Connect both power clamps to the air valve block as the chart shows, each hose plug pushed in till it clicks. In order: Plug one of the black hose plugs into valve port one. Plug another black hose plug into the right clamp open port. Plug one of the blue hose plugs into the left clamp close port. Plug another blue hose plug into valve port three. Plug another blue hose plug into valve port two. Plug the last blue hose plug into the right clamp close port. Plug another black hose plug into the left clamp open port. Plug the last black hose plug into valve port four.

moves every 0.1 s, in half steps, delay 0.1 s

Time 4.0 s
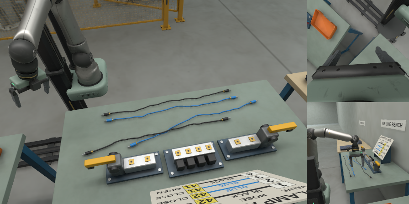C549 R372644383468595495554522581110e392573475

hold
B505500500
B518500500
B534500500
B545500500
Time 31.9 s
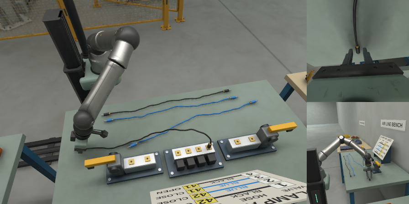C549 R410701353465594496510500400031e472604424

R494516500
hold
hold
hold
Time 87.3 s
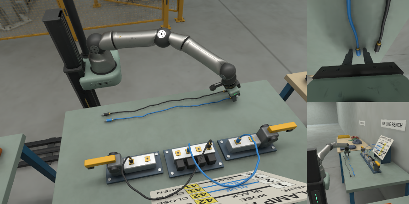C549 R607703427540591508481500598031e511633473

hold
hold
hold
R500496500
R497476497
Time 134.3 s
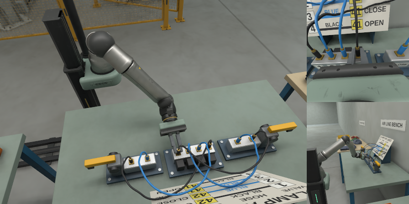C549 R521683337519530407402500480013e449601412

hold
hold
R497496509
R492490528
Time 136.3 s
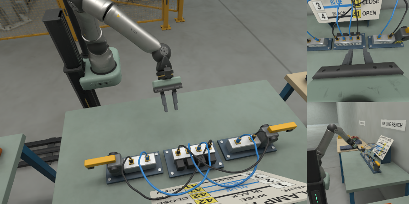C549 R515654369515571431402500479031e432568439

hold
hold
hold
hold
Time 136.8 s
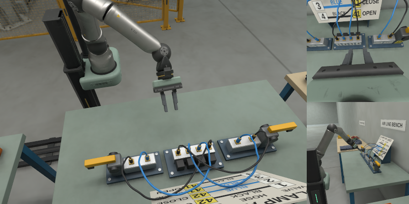C549 R515654369515571431402500479031e432568439

done
